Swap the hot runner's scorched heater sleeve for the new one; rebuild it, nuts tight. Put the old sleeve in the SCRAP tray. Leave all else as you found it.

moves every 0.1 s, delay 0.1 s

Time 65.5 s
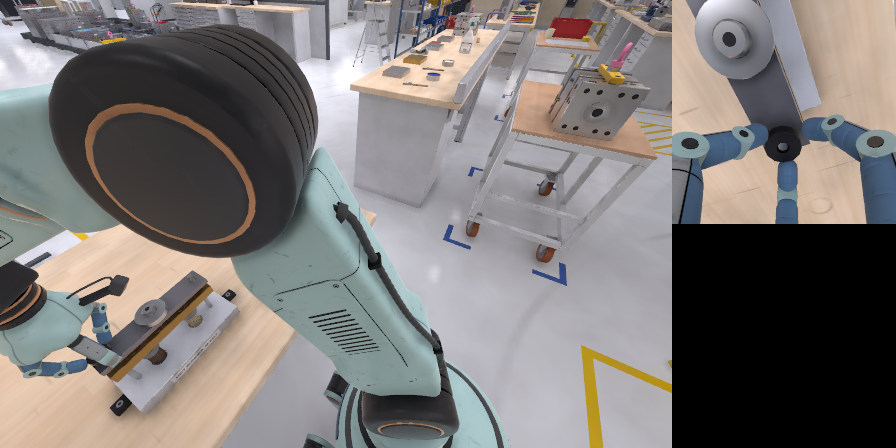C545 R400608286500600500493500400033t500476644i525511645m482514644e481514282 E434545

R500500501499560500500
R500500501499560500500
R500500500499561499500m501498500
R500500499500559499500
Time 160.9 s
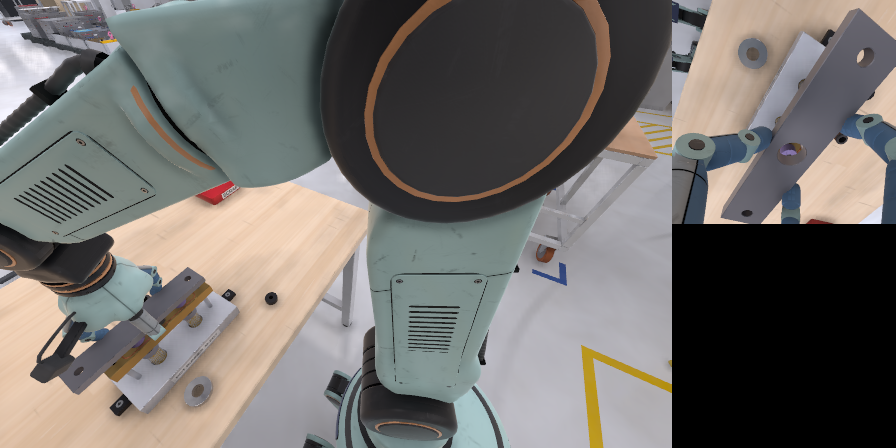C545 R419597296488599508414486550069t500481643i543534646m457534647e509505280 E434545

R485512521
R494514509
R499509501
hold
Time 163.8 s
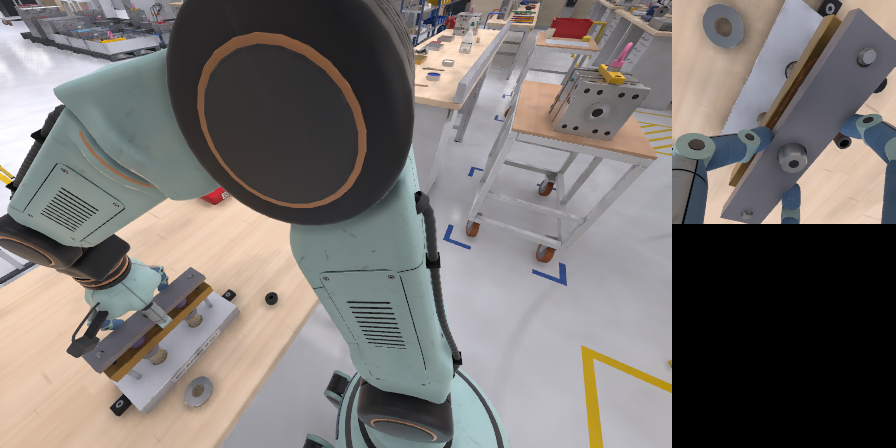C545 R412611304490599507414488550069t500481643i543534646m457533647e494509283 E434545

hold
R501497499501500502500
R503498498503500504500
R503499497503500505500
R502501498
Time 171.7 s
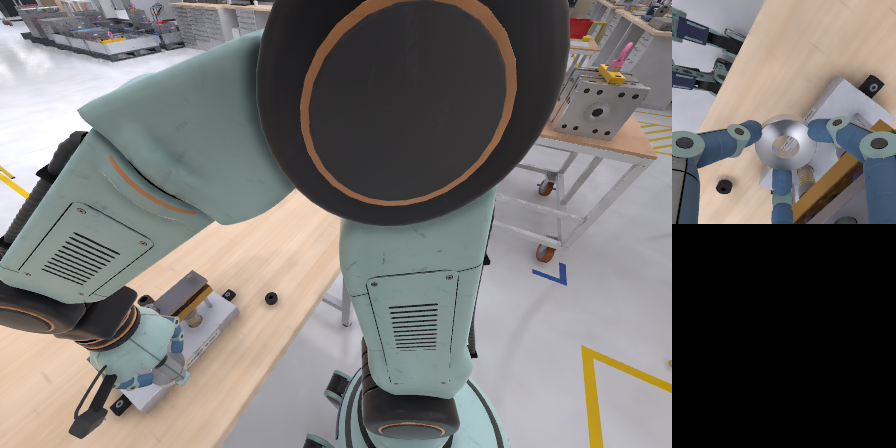C545 R427608284499600500409499542042t500471645i526515646m474513645e505506281 E434545

R473468534500487500500
R469484540500488500500
R469498539501489500500
R477508528501492500500i474484486m526491488
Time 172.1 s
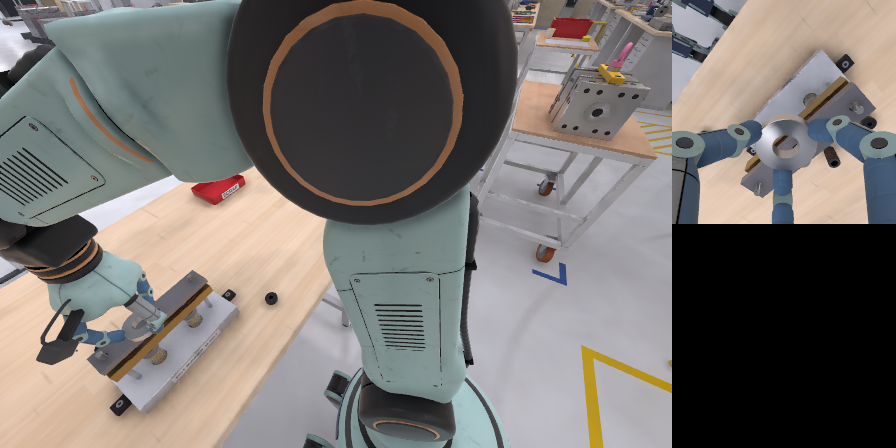C545 R416597298500600499403500525042t500471645i526515646m475513645e495508283 E434545

R487512517501494500500
R495509507
hold
R500500500500500501500
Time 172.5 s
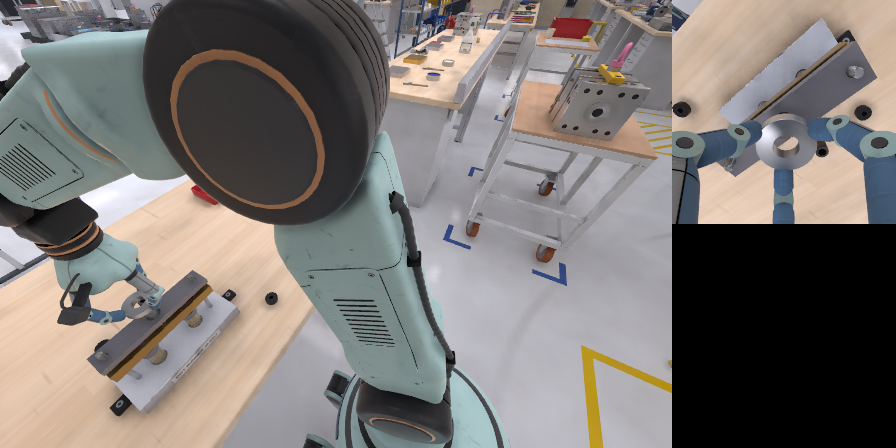C545 R411600305500600500402500518042t500471645i527515646m475514645e490510285 E434545

hold
R500500500
hold
hold
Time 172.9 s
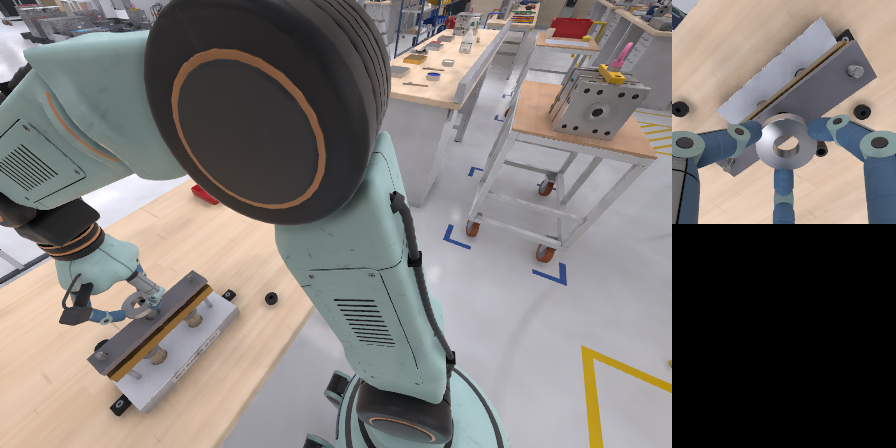C545 R411601305500600500402500518042t500471645i527515646m475514645e491510285 E434545

R501507500
R501515500
R501517500
R500515501
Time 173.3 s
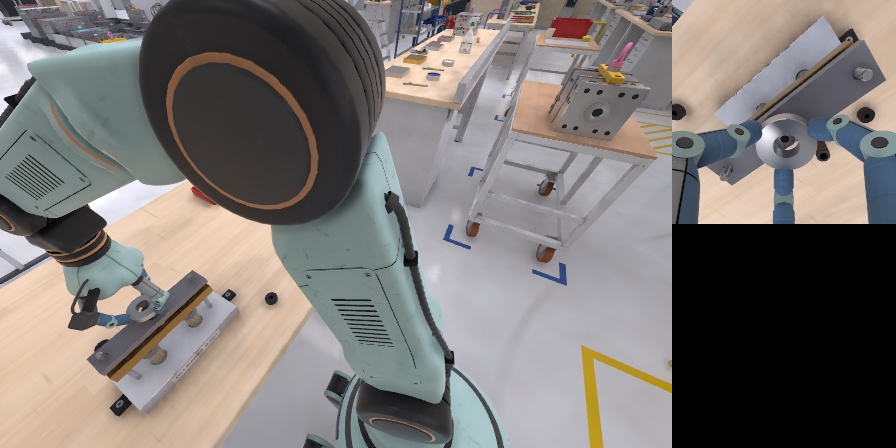C545 R411606305500600500402500518042t500471645i527514646m475514645e489511285 E434545

R500513500
R500511500
hold
R501501500
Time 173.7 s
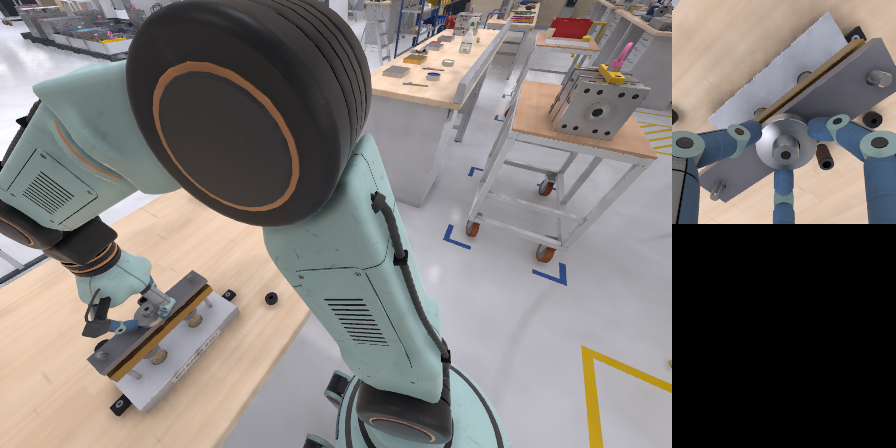C545 R411610305500600500402500518042t500471645i527514646m475514645e488511286 E434545

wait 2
Rt500514495i479488490m519492492
R500500500t500505499i492496498m507498498
Rt500499500i501500500m499500500
Rt500497500i502501500m497502500
R500500500t500495500i504502500m496502500
R500498500t500492500i506504500m493505500
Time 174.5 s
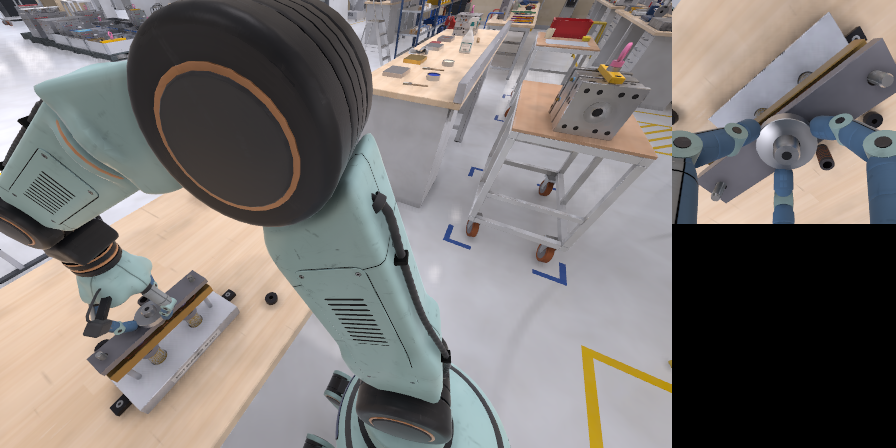C545 R411610305500600500402500518049t500468645i530516646m472516645e488511286 E434545

R500488500t500493501m494504501
R502478501500499500500i503502501
R513471507500493500500m498501501
R527471516500485500500
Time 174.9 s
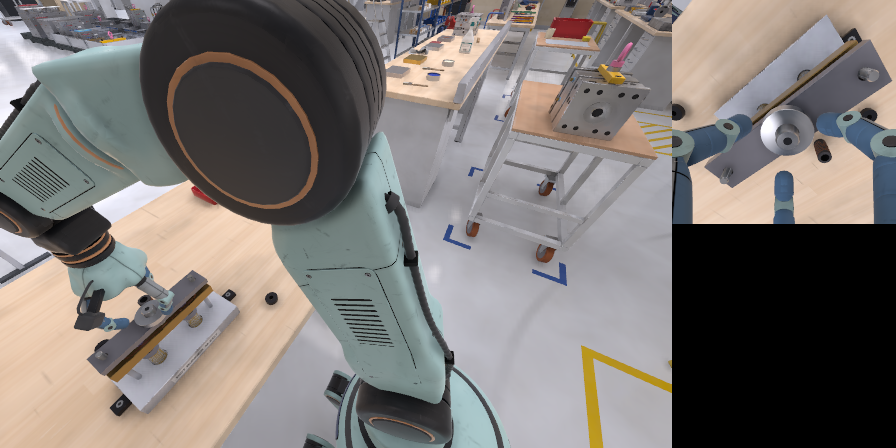C545 R413602306500600500401500514062t500461646i535519647m467519646e492510285 E434545

R541480524500478500500t500499500i499500500
R549494529501474499500
R551504530501471499500
R550511530501469499500
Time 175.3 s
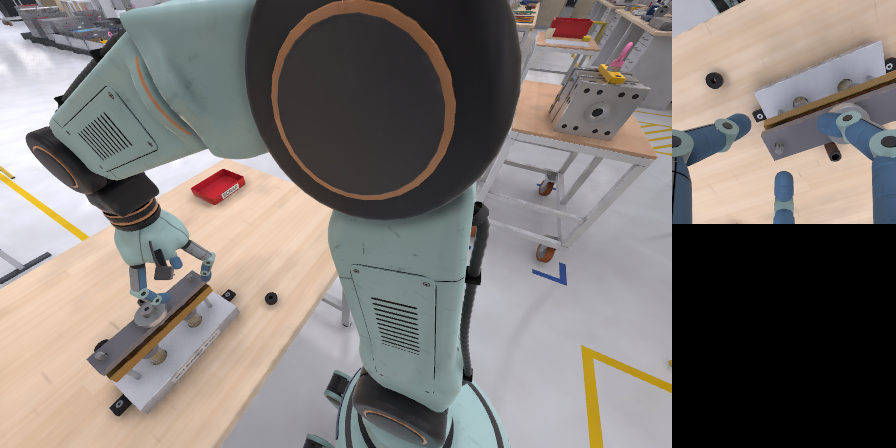C545 R433597318499600500403499477063t500460646i535519647m466520646e506506281 E434545

R546523527501469499500
R540536524501469499500
R533546521501470499500
R527552517501471499500
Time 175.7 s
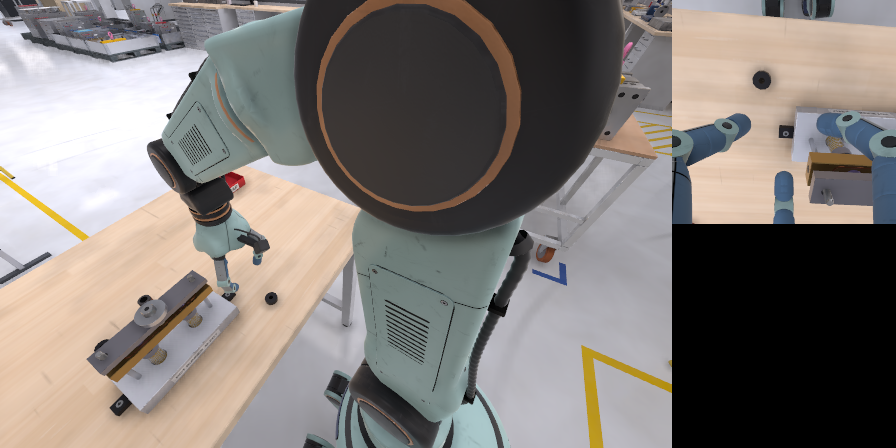C545 R448608327500600500420500440063t500460646i534519647m466520646e509505278 E434545

R520555512501472500500
R512554507501473500500
R505542503501480499500
R502528501500487499500
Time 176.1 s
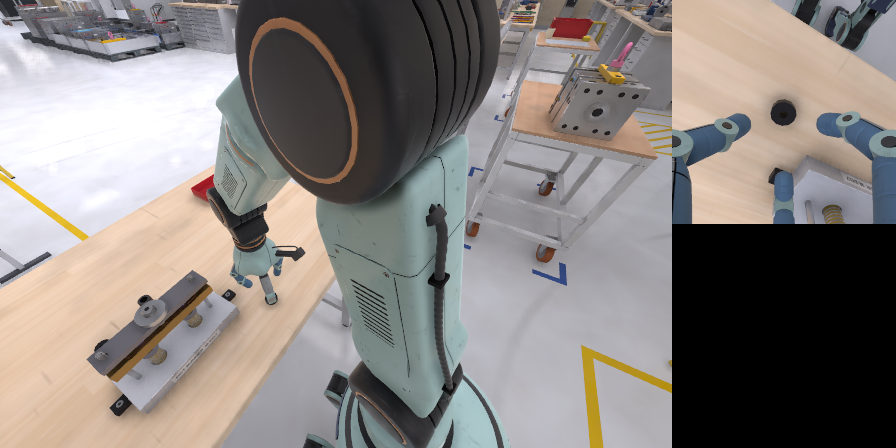C545 R456633331500600500452500412063t500460646i534519647m466520646e499508287 E434545

R501514500500493500500
hold
hold
hold
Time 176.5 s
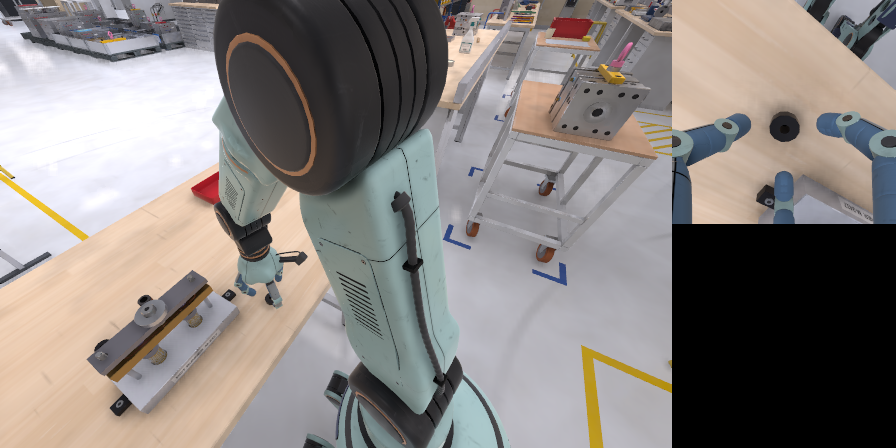C545 R456636331500600500458500409063t500460646i534519647m466520646e496509290 E434545

R499509500t500504500i495498500m504498500
R500518500
R500520500t500504500i495498500m504498500
R500517500t500504500i496497500m504498500
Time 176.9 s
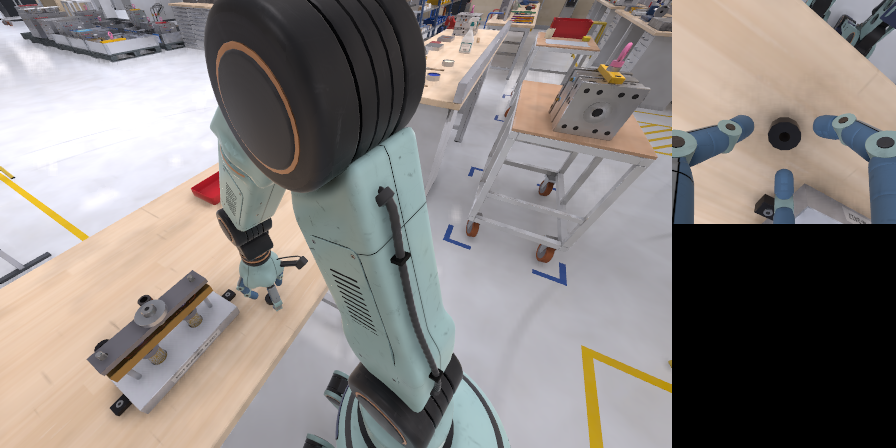C545 R456642331500600500458500409054t500464646i530518647m470518646e493511293 E434545

R500510499t500504500i497498500m503498500
Ri495497499m504497499
Rt500516495i480488491m520488492
R500500500t500506499i492495498m507496498
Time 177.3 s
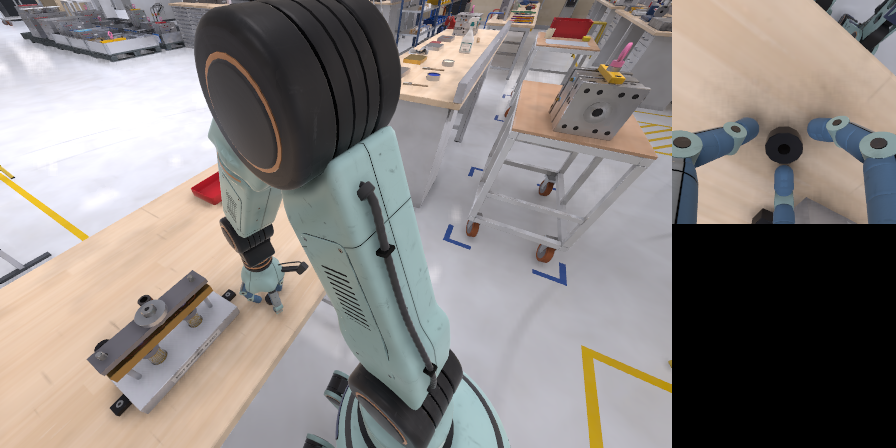C545 R456645331500600500458500409037t500471645i522512645m477513645e491512294 E434545

Rt500502501i499500502m500500502
Rt500497502i505503503m496503503
Rt500503500i497498500m504498500
Rt500509497i490494495m511493495
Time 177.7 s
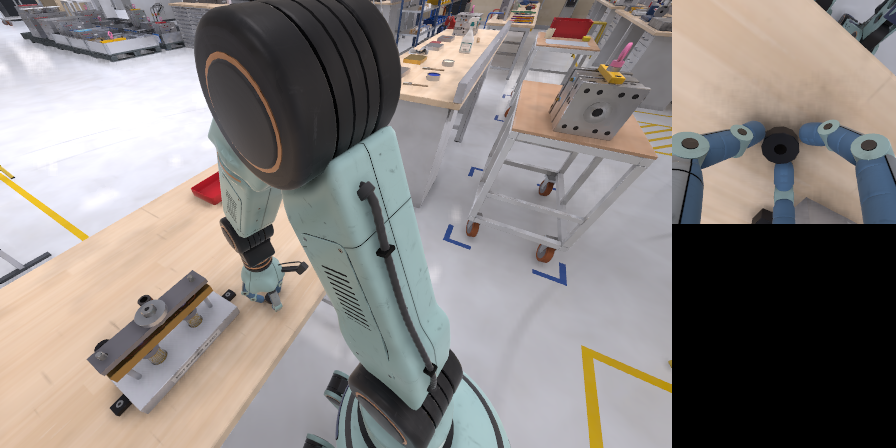C545 R456645331500600500458500409032t500474646i520512646m480512646e491512294 E434545

Rt500503501i498499501m502499501
Rt500499500i502501501m498501501
Rt500503499i497498499m503498499
Rt500507497i490494495m510494495
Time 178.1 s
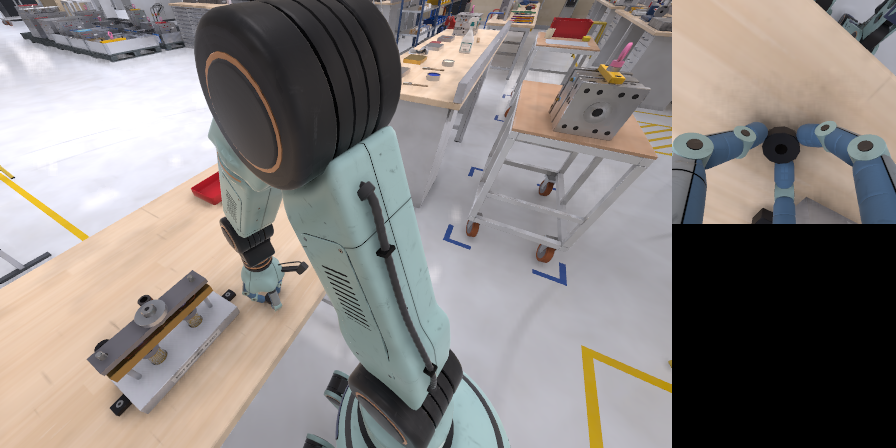C545 R456645331500600500458500409028t500476646i518510645m482511646e491512294 E434545

R500499500500499500500t500509497i489493495m511493495
R500489500500495500500t500509496i489494495m511493495
R501477500500489500500i490494496
R501462500500481500500m510494496
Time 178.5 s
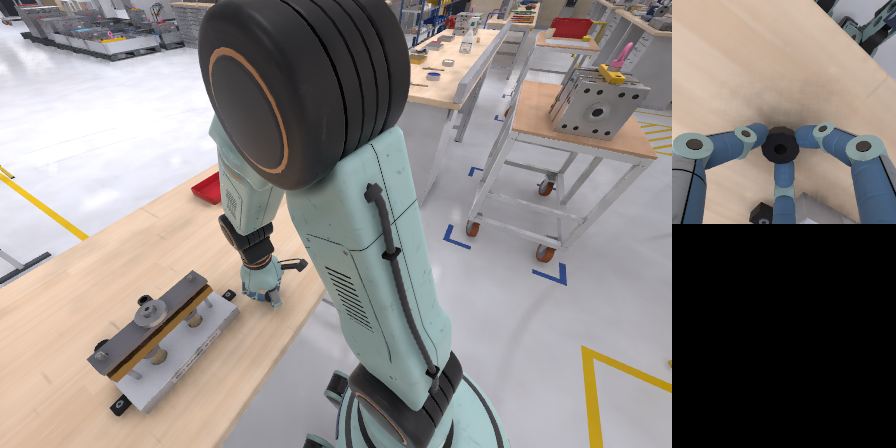C545 R456642331500600500463500407025t500477645i516509645m483510645e492511293 E434545

R499451500500475500500
R492446498500472500500t500509497i490494495
R485445496500470500500
R477448495500470500500
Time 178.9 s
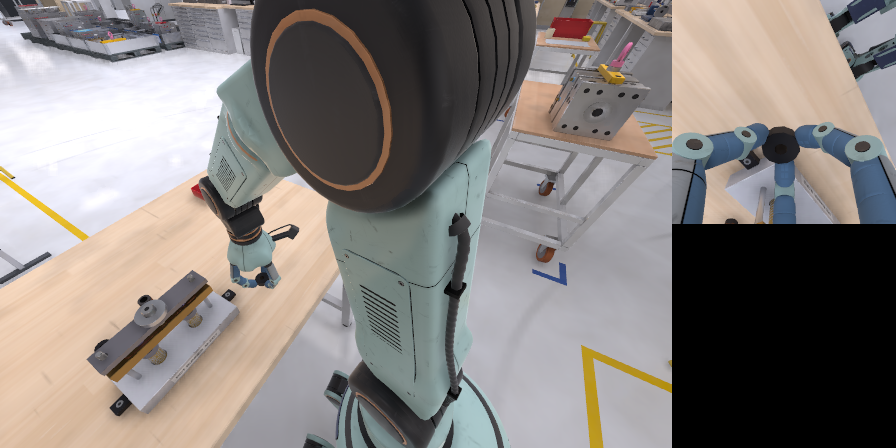C545 R453617330500600500506500400025t500477645i516510645m483510646e505506281 E434545

R472452494500470500500
R466454493500470500500
R463460492500470500500
R456476490500471500500
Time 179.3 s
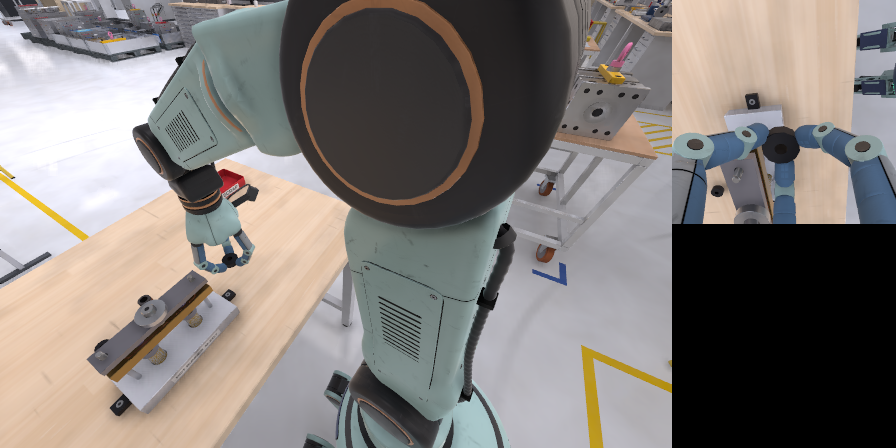C545 R441600328500600501544501410025t500477646i516510645m483510646e507506280 E434545

R452493489499474500500
R460501492499480500500m509493495
R473502495500486500500
R488501497500493501500
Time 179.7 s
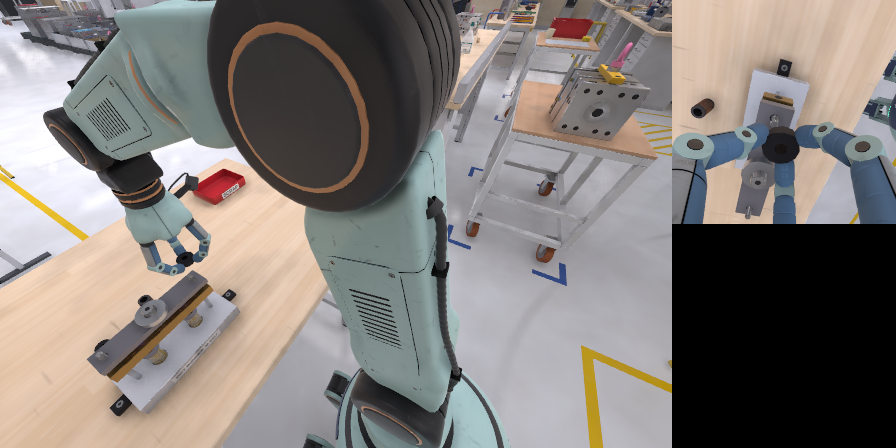C545 R423596324501600500573499432025t500477646i516510645m483510646e497508286 E434545

hold
hold
hold
hold
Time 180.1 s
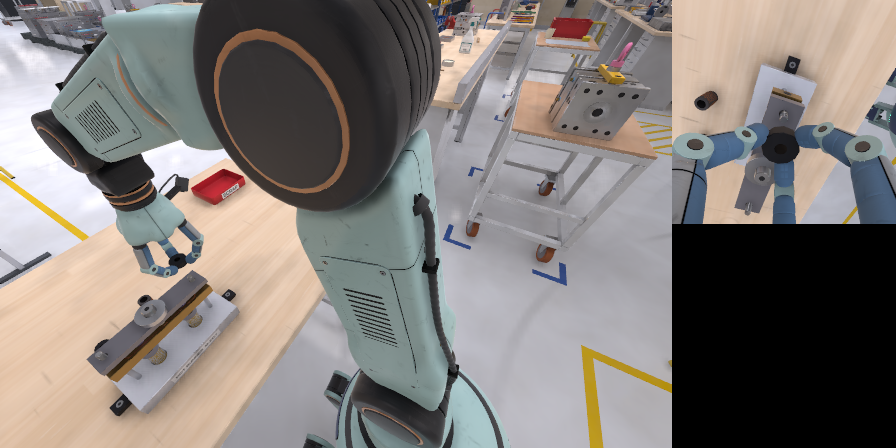C545 R422596324500600500575500434025t500477646i516510645m483510645e496509286 E434545

hold
R501512500
R502523500
R501524500
R500520500
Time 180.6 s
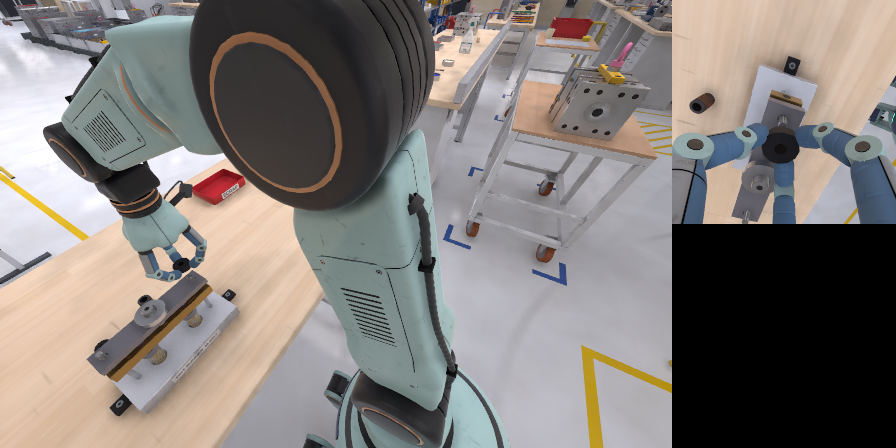C545 R422602324500600500575500433025t500477646i516510645m483510645e494509287 E434545

R500515500
R500510500
R500506500i491493495
hold
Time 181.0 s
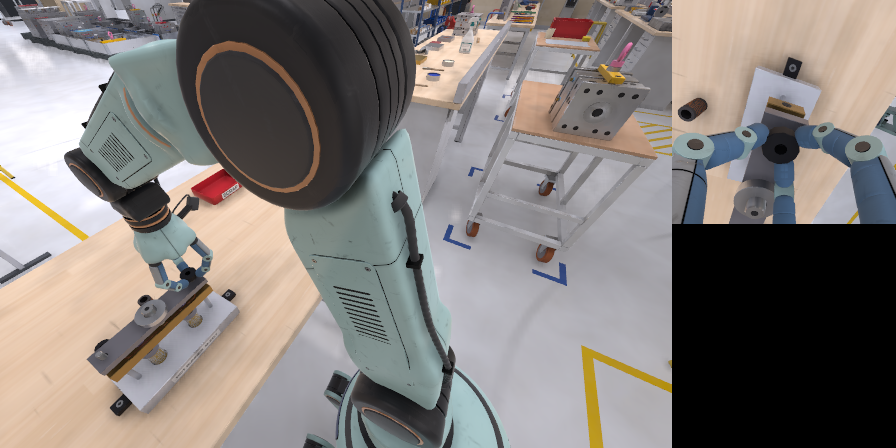C545 R422608324500600500575500433024t500478646i516510645m483510645e493510287 E434545

hold
R500501500500504500500t500518491i480486487m521486487
R500501501500508500500t500530482i467479472m534479472
R500501501500513500500t500535476i462476463m539476463
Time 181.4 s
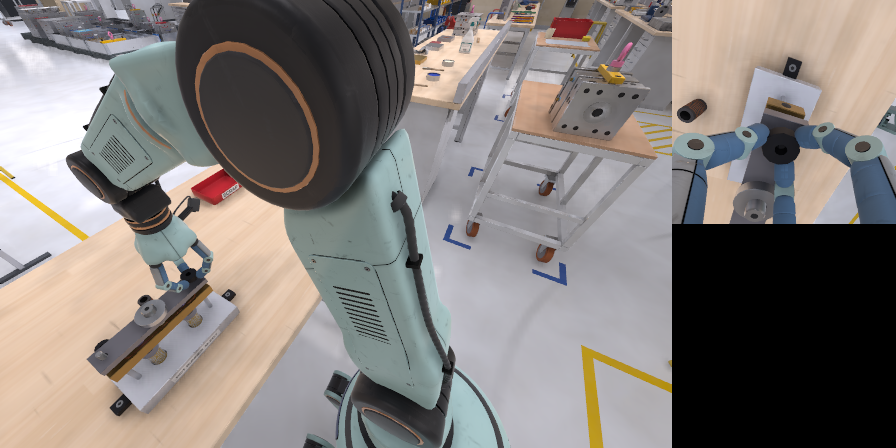C545 R422608323500600500572500431023t500478645i516509645m484510645e493510287 E434545

R500501501500520500500t500535476
R500500501500529500500m537475463
R500500501500536500500
R500500501500547500500m537474463
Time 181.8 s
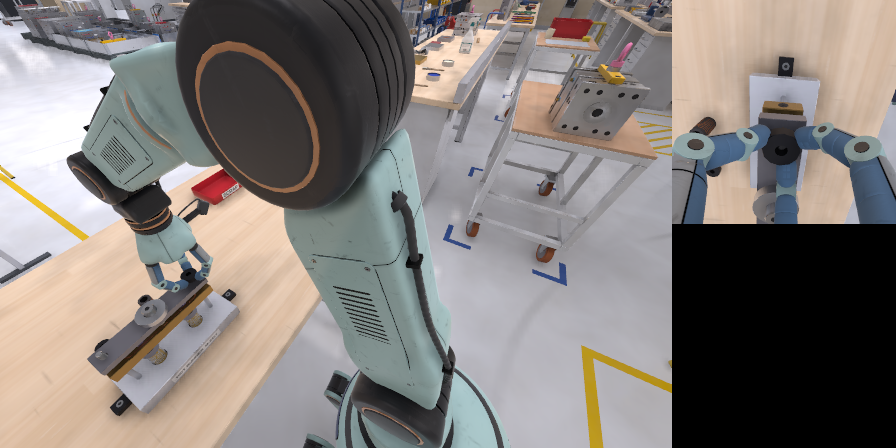C545 R422608323500600500544500410022t500479644i515509644m485511645e493510287 E434545

R500500501499555500500
R501500502499559500500
R501500502500560500500
R501500502500561499500
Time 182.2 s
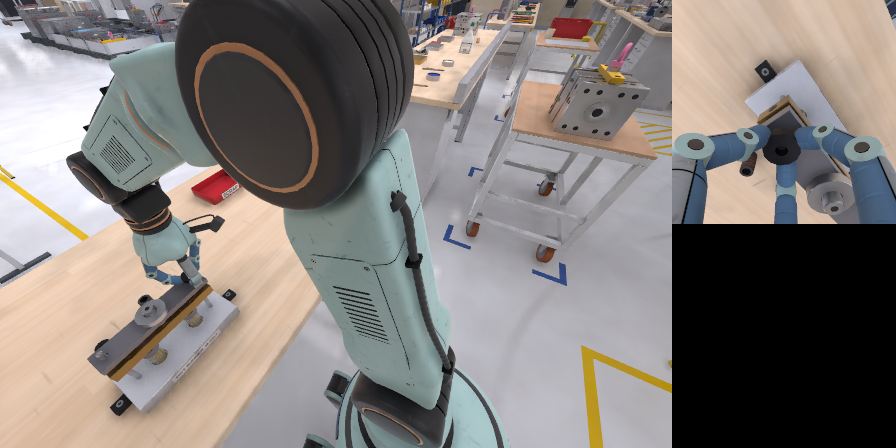C545 R422608323499600500466500406022t500479644i515510644m485511645e493510288 E434545

R501500502499561500500
R502500501499561500500
R502500501500561500500
R502500501500560499500t500533478m536472463
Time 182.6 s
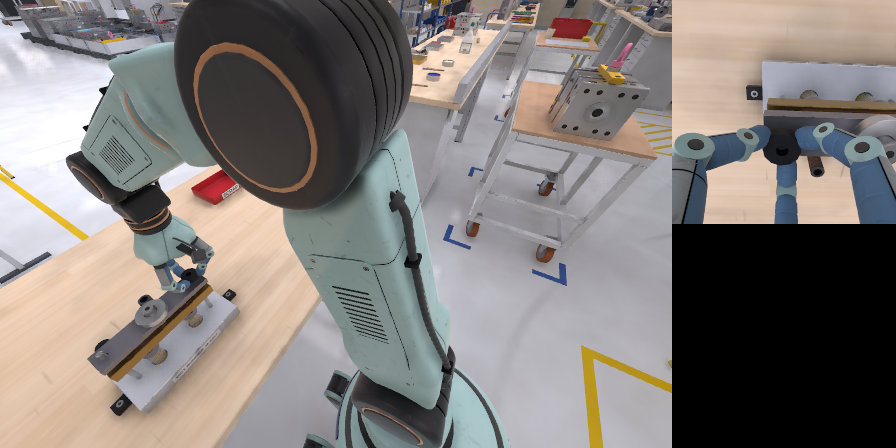C545 R422608323499600500405499468022t500479644i515510644m485511645e493510288 E434545

R502500501499560500500
R502500501499560500500
R503500500499560500500
R502500500499559499500
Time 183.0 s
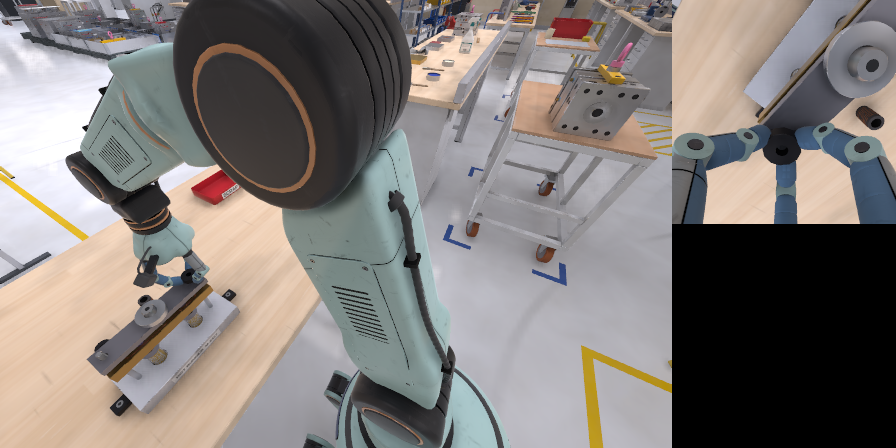C545 R421608324499600500410499544022t500479644i515510644m485511645e493510288 E434545

R502500500499560499500
R502500499500560500500
R502500499500561500500
R501500499499561500500
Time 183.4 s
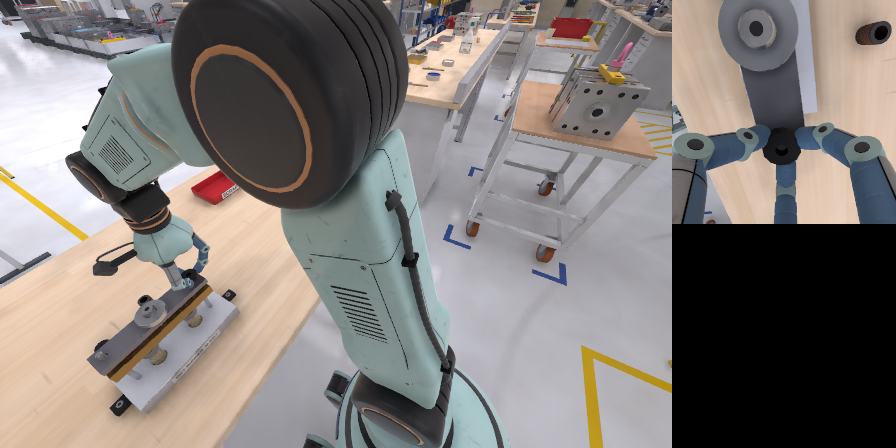C545 R422609324500600500477500597022t500479644i515510644m485511645e492510288 E434545

R501500498499560500500
R500500498500561500500
R500500498500560500500
R499500499499560500500
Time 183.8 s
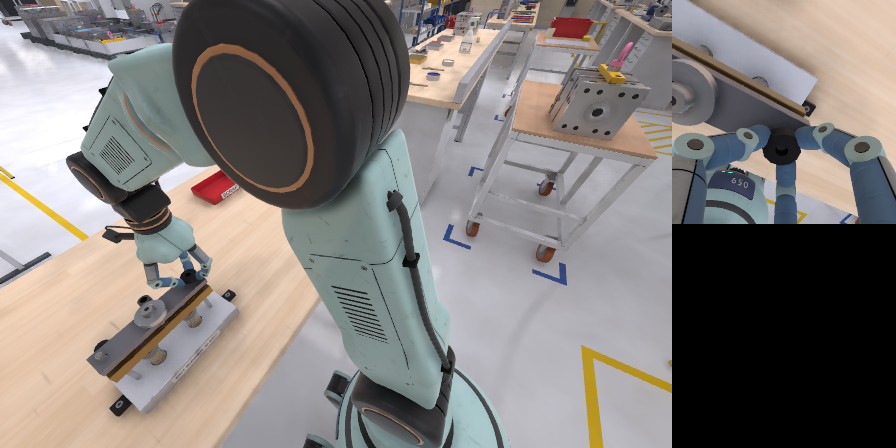C545 R422609324500600500561500579022t500479644i515510644m485511645e492510287 E434545

R499500499499560500500
R499500499500557500500
R498500499500551501500
R498500499500532501500
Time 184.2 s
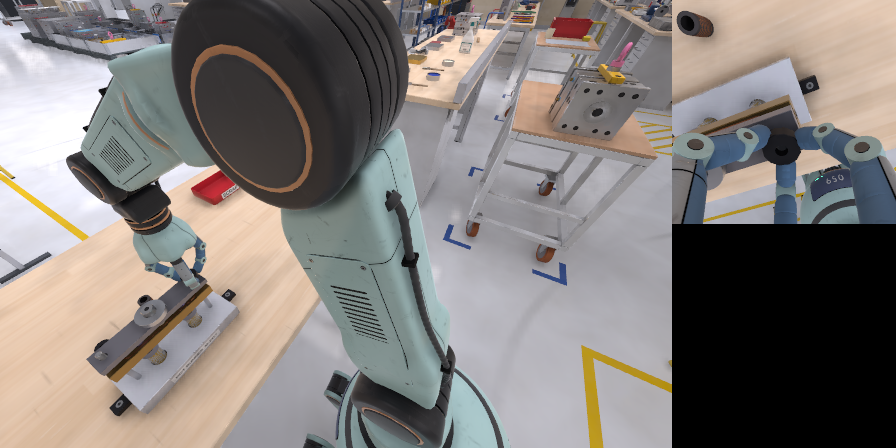C545 R422609324500600500600500495022t500479644i515510644m485511645e492510288 E434545

R498500500t500534477i463476464
hold
hold
R499500500
hold
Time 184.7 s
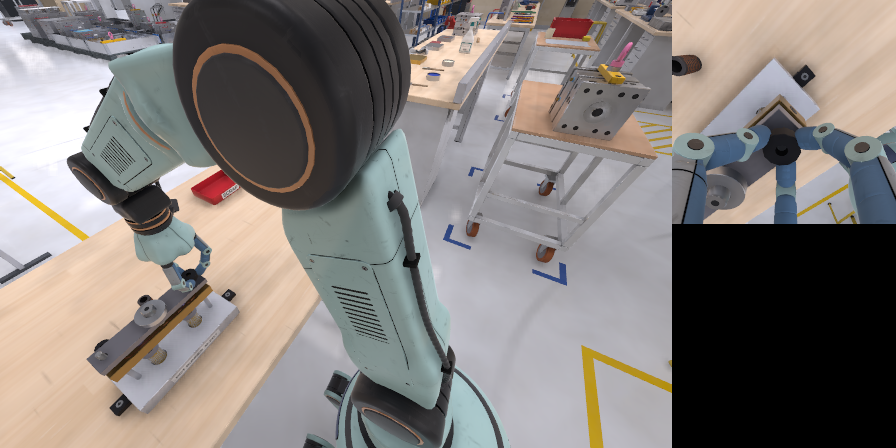C545 R422609324500600500597500476022t500479644i515510644m485511645e492510288 E434545

hold
Rm535472463
R500500500
hold
hold
